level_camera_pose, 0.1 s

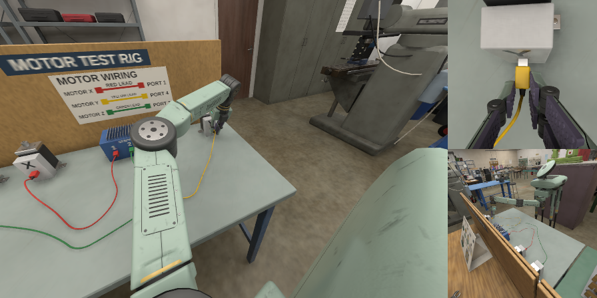R -48 399 662, -28 93 24, 87 14 46, 17. Base. Camera 1339, 0 62 78, 100 0 0
R488600415472593524587514546017 B500500500

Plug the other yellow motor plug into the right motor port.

R488600416475593525588511546000
